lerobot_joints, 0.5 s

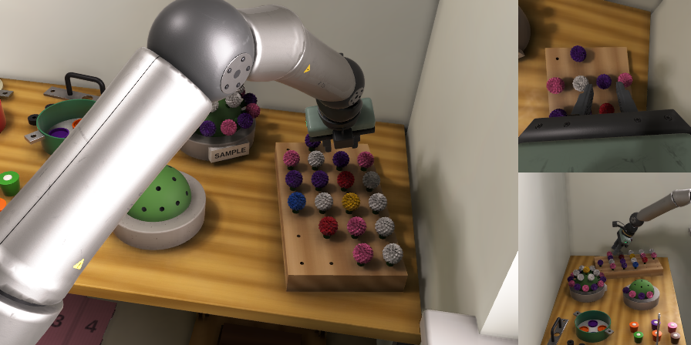R joints 41 46 13 80 5 24 -51, 671 -357 118, 52 -11 -85, 15 -96 22, 38. Torso joints 537. Camera -218 -307 736, 78 9 -62, 14 -99 4
{"j1.pos": 41.2, "j2.pos": 46.4, "j3.pos": 13.3, "j4.pos": 80.0, "j5.pos": 5.5, "j6.pos": 24.5, "j7.pos": -51.3, "grip.pos": 34, "t1.pos": 536.9}

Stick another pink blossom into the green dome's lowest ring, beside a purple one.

{"j1.pos": 57.8, "j2.pos": 56.7, "j3.pos": 31.3, "j4.pos": 73.2, "j5.pos": 14.6, "j6.pos": 23.5, "j7.pos": -62.2, "grip.pos": 34, "t1.pos": 536.9}
